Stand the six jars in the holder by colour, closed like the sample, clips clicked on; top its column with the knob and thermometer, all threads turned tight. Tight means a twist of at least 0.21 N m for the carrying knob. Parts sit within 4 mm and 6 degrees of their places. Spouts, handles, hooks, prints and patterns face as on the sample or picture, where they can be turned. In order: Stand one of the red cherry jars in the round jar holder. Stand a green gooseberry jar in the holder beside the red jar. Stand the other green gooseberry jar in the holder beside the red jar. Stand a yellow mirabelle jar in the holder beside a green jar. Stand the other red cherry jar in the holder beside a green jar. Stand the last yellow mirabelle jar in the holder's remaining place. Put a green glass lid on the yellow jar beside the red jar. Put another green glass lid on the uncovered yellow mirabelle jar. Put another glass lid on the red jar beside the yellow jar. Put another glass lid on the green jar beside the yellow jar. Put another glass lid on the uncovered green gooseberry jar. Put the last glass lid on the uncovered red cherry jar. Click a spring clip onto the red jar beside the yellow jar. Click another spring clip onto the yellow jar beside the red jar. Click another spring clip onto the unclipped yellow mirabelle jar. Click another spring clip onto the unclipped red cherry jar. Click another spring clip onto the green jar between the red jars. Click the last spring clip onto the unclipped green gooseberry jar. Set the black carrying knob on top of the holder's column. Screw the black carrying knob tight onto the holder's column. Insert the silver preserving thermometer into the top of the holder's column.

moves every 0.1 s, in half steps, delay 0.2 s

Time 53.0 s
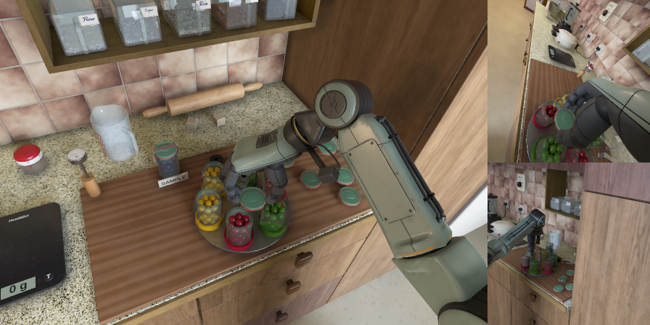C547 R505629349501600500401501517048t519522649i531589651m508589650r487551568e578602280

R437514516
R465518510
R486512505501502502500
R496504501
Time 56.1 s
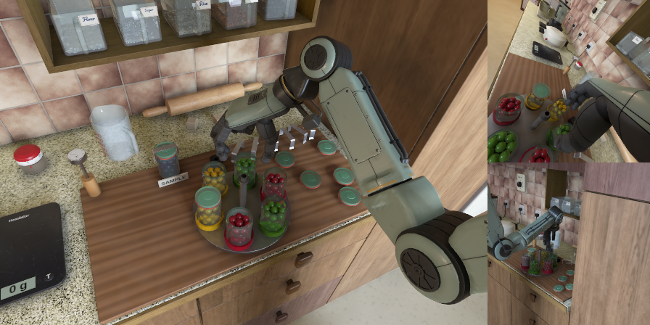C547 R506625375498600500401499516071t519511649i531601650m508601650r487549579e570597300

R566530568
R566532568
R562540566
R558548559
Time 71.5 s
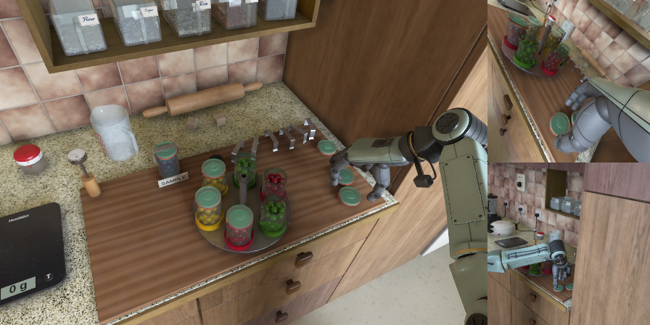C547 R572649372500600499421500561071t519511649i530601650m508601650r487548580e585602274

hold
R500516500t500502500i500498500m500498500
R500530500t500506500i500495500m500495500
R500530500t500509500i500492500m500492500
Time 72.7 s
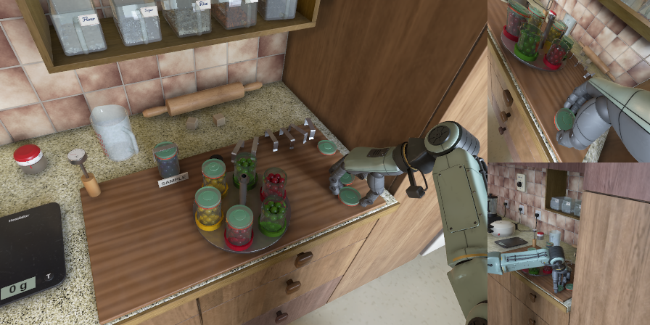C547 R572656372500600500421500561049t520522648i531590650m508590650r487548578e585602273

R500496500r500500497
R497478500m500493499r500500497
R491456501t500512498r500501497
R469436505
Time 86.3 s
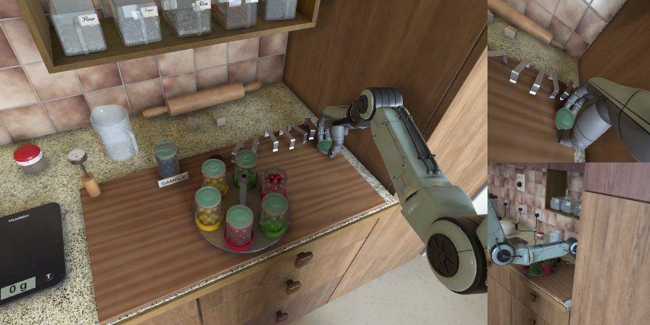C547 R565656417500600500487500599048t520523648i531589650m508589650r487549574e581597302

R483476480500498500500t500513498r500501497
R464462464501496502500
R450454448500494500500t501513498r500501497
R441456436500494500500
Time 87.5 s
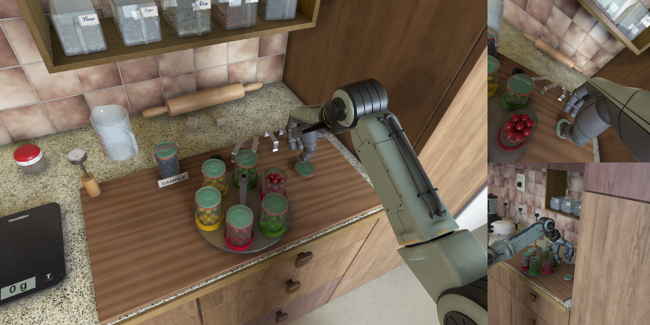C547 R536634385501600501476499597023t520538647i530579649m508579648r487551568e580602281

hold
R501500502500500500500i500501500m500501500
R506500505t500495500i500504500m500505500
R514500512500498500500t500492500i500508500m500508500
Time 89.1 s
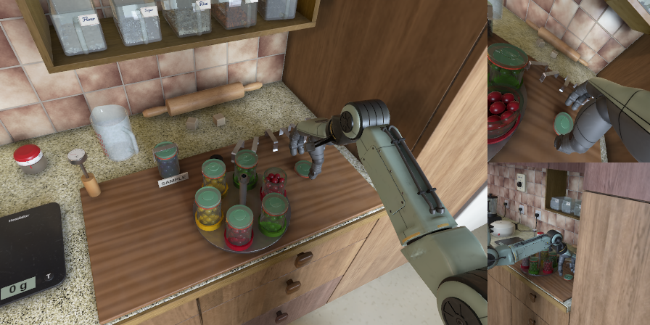C547 R545650394500600500470500595071t519511648i531601650m508601649r487548579e580601284

R513508508
R507506507
R502502503
hold
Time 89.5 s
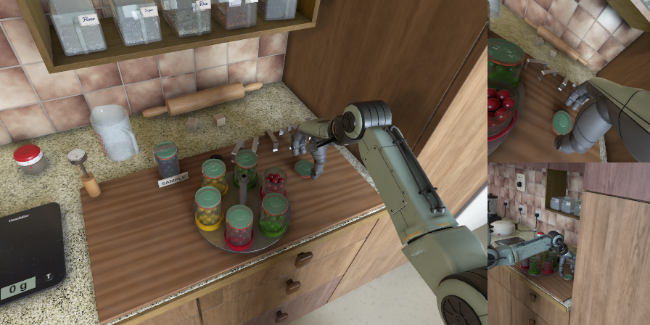C547 R546651395500600499470501595071t519511648i531601650m508601649r487548579e581601284

hold
R500512500t500504500i500498500m500499500
R500522500501498502500t500507500i500494500m500495500
R500524500t500510500i500491500m500492500
R500518500t500511500i500490500m500490500
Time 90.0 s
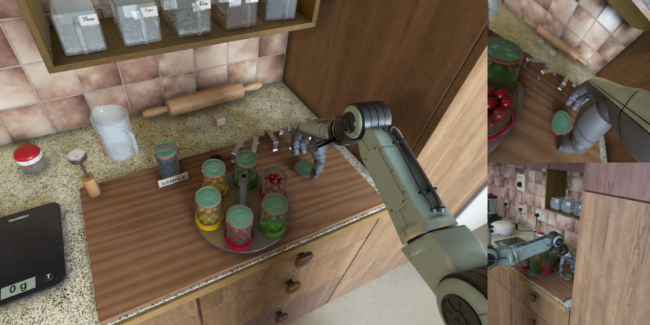C547 R546652395500600500470500595070t519512648i531601650m508601649r487548579e581601284

Rt500510500i500490500m500489500
Rt500509500i500490500m500489500
Rt501501500i499499500m500501500
R500502500t501507499i499499499m500500499r500500497
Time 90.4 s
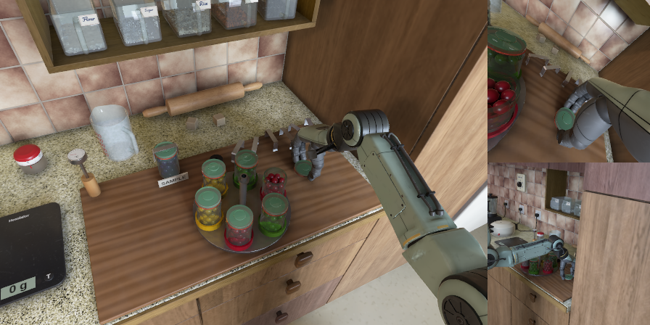C547 R546656395499600500469500595049t519522649i531590650m508590650r487548579e581601284

Rt502513498i499497499m499498498r500500496
Rt501511498
Rt501513498i499492499m500493499r500500497
R500498500t501512498r500500497
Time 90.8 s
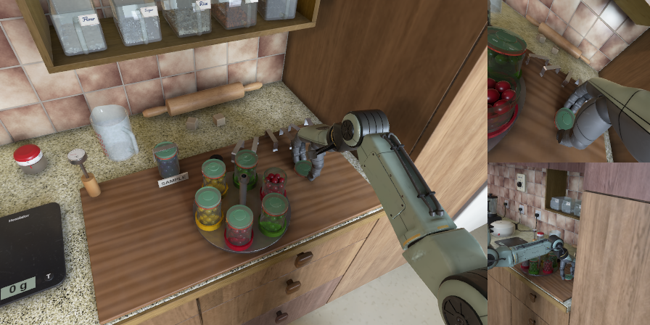C547 R546656395499600500469500595048t519523649i531590650m508590650r487548577e581601284

R500482500r500500497
R499462498r500501497
R491436491
R482416481500502500500r500501497
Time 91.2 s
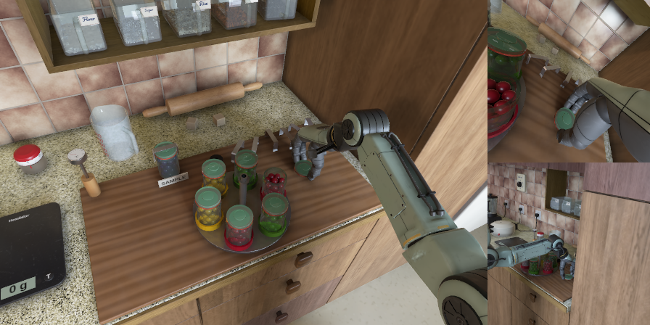C547 R546655395499600500469500595047t519523648i531590650m508589650r487548573e581601284

R467416467
R453430452t500513498r500501497
R441450439499500498500
R434468432
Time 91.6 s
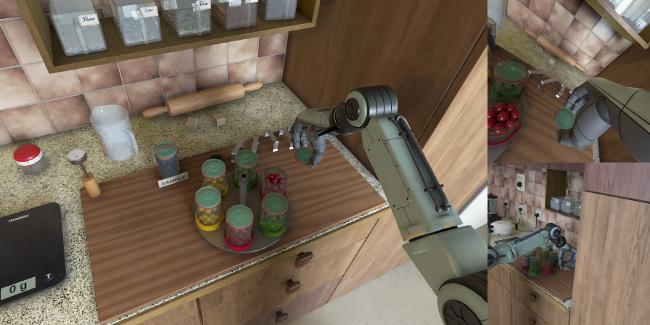C547 R542639391499600501470499595047t519523648i531589650m508589650r487550570e580602283

R433484435498502501500r500501499
R439494440498502501500
R458504456
R478510476
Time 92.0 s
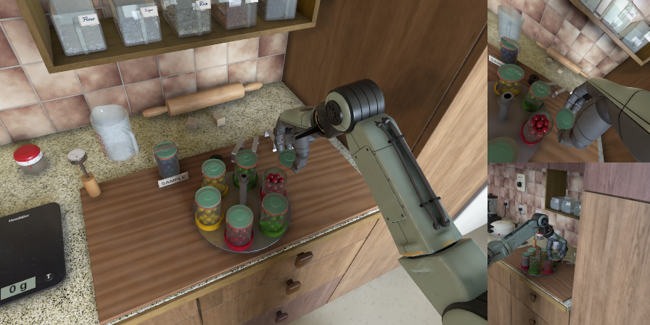C547 R529631377500600501471499596047t519523648i531589650m508589650r487551567e580602277

R490510490
R496506498
hold
hold
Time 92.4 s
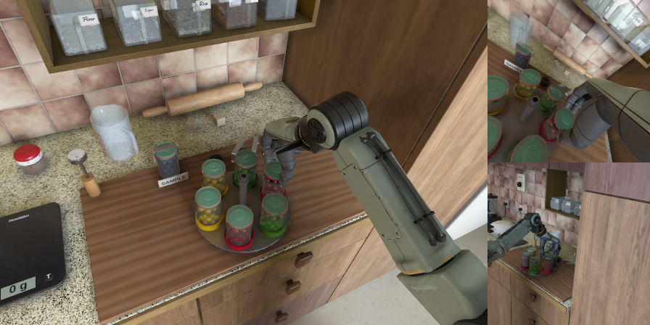C547 R523632371500600501471500596047t519523648i531589650m508589650r487551567e581602275

hold
R500504500
R502510499502500499500
R502514499
R500514500
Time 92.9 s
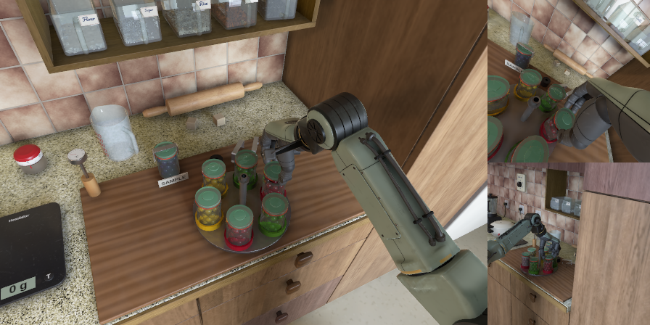C547 R522633371500600500471500596047t519523648i531589650m508589650r487551567e581602275

hold
R500502500
hold
hold
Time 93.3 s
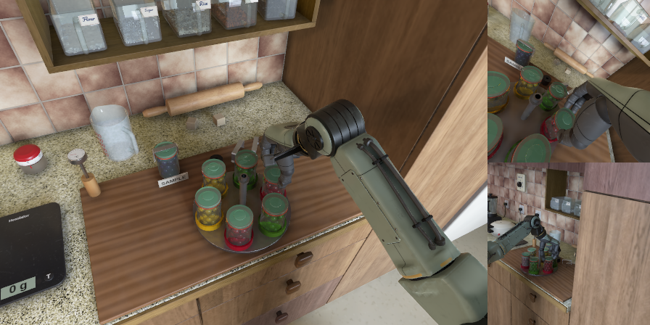C547 R523635371500600501471499596047t519523648i531589650m508589650r487551567e582602274

Rt500506499i500496499m500497499
R499500498t501500500i500499500m500499500
Rt500499500i500501500m500501500
R500496500
R500484500t499500500i500501500m500502500
R500472500t500499500i500502500
R498466501t500495500i500505500m500505500r500500501
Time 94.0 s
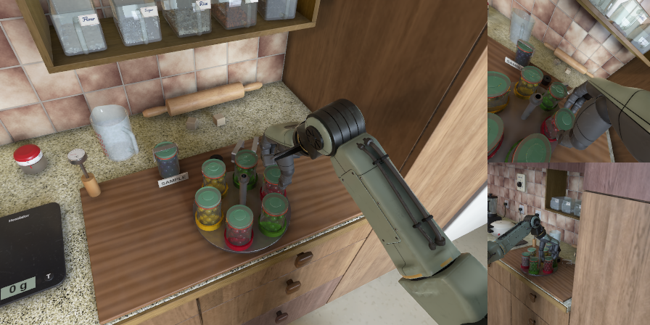C547 R523635370500600501471499596051t519521649i531591650m508591650r487551567e582602274

R500470500t500493500i500507500m500507500r500498506
R500484500r500497508
Rt501497500r500497508
Rr500499506
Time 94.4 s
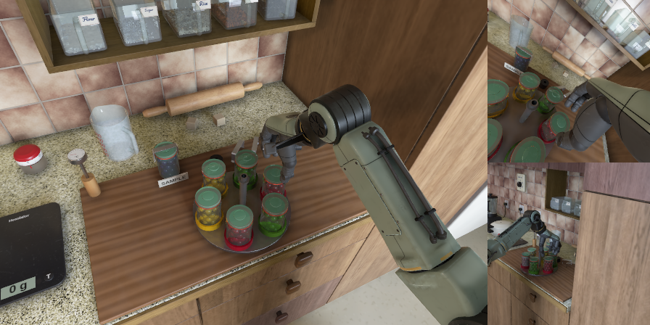C547 R523628370500600501471499596062t519516649i531597650m508597650r487550571e580602276

Rr500500504
hold
Rt500497501i499504501m499494498
Rt500489501i496513501m498478487
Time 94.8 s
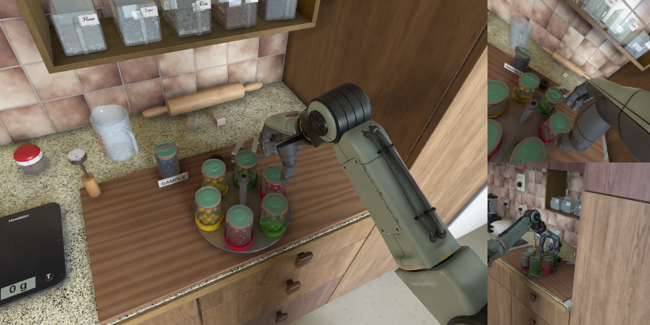C547 R522628371500600501471499596065t520514649i531598650m508599650r487548579e580602276

Rt500480500i492519500m499463467r500500501
Rt500478498i491517498m500464454
Ri493513497m504480457
Rm501495478
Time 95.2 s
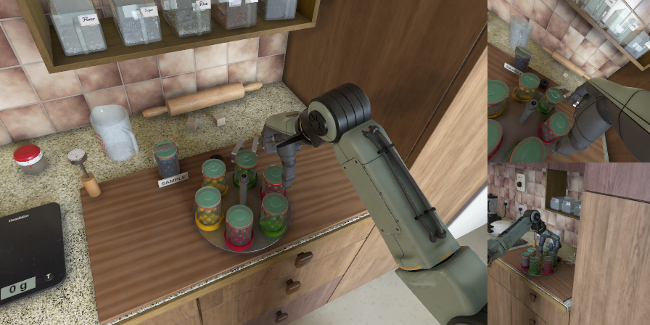C547 R522628371500600501471499596073t519498649i525615651m504565624r487548579e580602276

Rm500498490
Rt500499500m500499496
hold
hold
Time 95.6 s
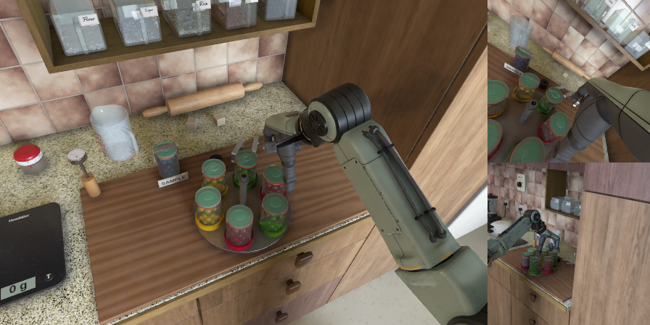C547 R522628371500600501471499596082t519488648i520625648m508553592r487548580e580602276

hold
R502498503i500498501
R507496517500496500500t500503501i500490502
R514498537500492500500t500507501i500487501
R524508564500488500500t500510501i500487500
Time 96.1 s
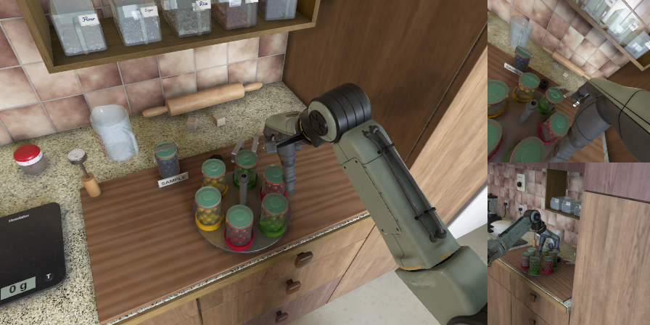C547 R523628371500600501471499596083t519487648i520625648m508553590r487548580e580602276

R532522585500482500500t500510500i500496500
R538530596500478500500t500510500i500497500
R539532598500478500500t500501500i500496500
R538532596501478502500t500503501i500490500m500500498r500500498
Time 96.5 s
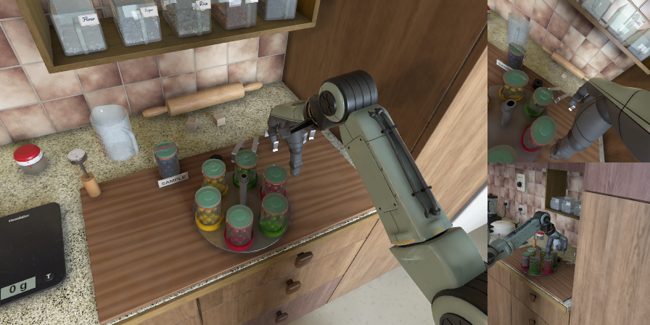C547 R527630383500600500462500592064t520498649i520609650m508553589r487548580e578601284

R536532595503478500500t500503500i500499500m500500501r500501500
R538534596502478499500t500503500m500500501r500500501
R536534595500480500500t500502499r500500501
R533530590501480502500t500499500i500499500
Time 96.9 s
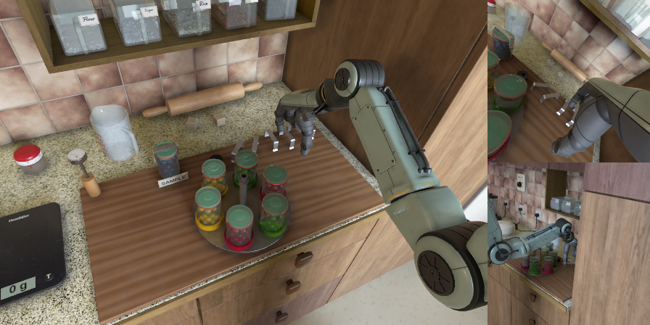C547 R535637404500600500446500584056t520503649i520603650m508552589r487548579e577598300

R530528579503482500500t500499500i499500500
R523520560502486499500t500502500
R515512538502492499500i500501500
R507506520t500502500
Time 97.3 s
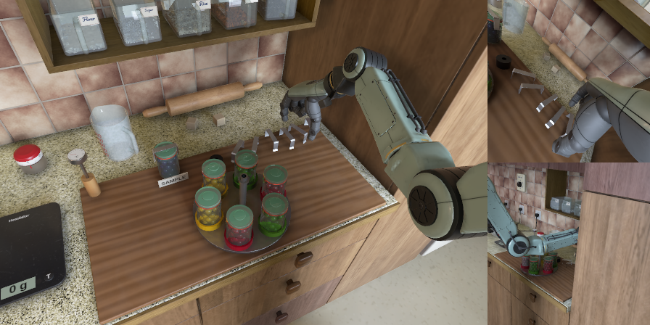C547 R543644424500600499434500575056t520504649i520605650m508553590r487548580e578590319

R502504506
hold
R498500501
R498500501500498500500
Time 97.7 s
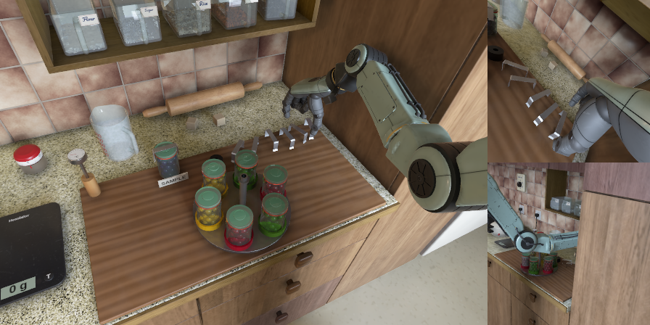C547 R545646430500600500431500573054t520506649i519606650m508553590r487548580e578586326

hold
hold
R499514498t500501500i500499500
R497530500t500504500i500495500
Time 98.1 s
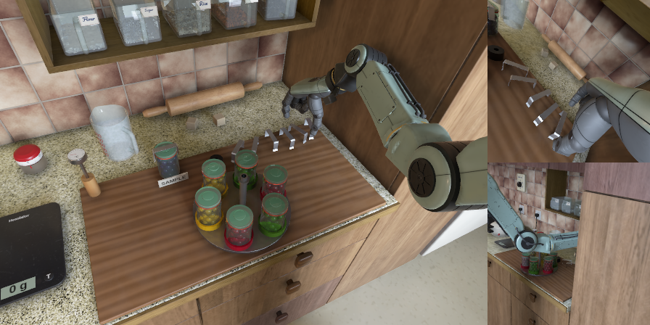C547 R545646430500600500431500572054t520506649i519606650m508553590r487548580e578586326

R497532500t500508500i500492500
R500522500t500510500i500490500
R500512500t500511500i500490500
Rt500510500i500489500
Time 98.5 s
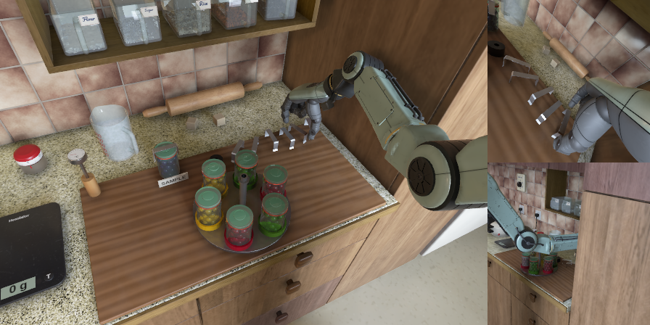C547 R545651430500600500431500572048t520510649i520601650m508553590r487548580e578585326

Rt500502500i500496500
Rt501511498i502487498m500500497r500500497
Rt501521496i503478496m500499496r500500496
Rt501525496i503476496m500500496
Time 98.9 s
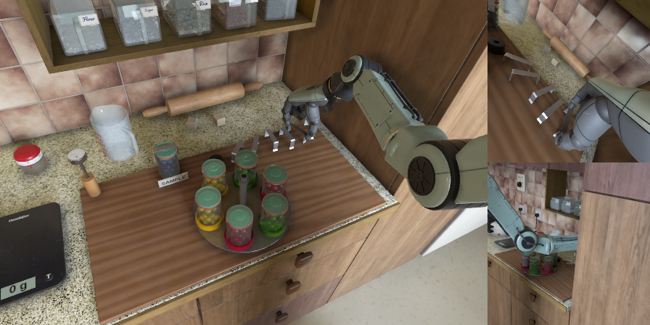C547 R545653430500600500431500572039t520516649i519595650m508553590r487548580e578585326

Rt502528495i503474495m500500496r500500497
R502496499500498500500m500500496r500500497
R500478497m500500496r500500497
R497456492500494500500m500500496r500501497
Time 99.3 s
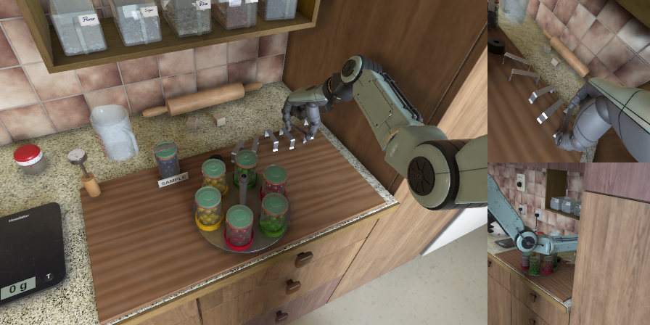C547 R545653430500600500431500572037t519517648i520593650m508552585r487549576e578585326

R492436469500484500500m500500496r500501497
R487424445500472500500
R483434421498466501500m500501497r500501497
R478448408498464501500
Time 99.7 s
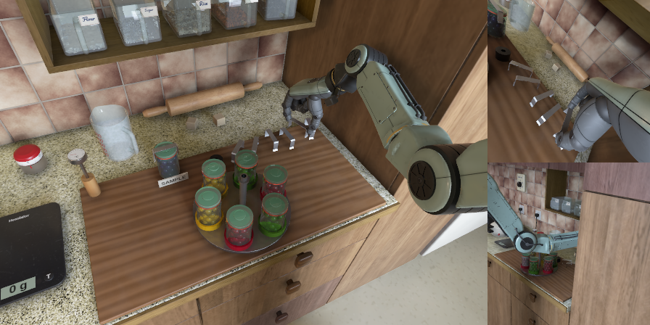C547 R544644427500600501427500568037t520517648i520593650m508552579r487549571e579587324

R476464399497464500500
R474474396497464500500m500501499r500501498
R470478393497464500500
R465476394497464500500
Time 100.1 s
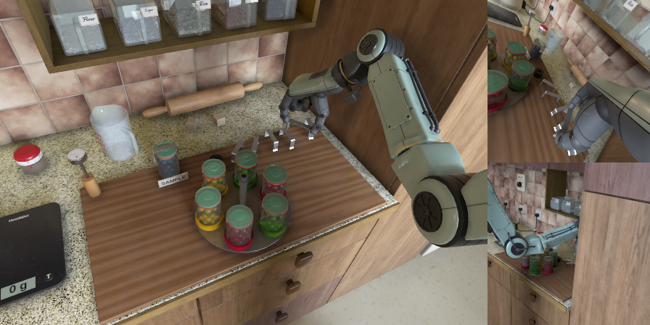C547 R540632408500600501412499547037t520517648i520593650m508553577r487550569e579592314

R462476397497464500500
R455476400496464501500
R448476404496464501500
R443476408496464501500
